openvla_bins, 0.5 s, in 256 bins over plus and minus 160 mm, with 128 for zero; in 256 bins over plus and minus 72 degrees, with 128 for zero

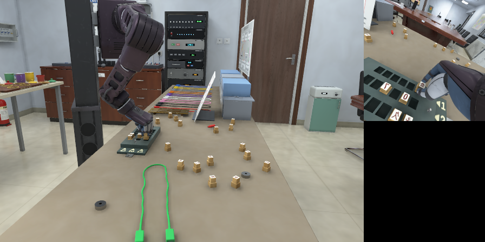R -133 45 943, 4 84 55, 99 6 -16, 3, tips 12 27 104, 13 50 106, 5 37 57, -8 35 51, -18 34 46. Base. Camera 359, 1 -96 -28

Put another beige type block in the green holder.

128 135 130 128 129 128 1 129 128 128 128 128 128 128 128 128 128 128 128 128 128 128 128 128 128
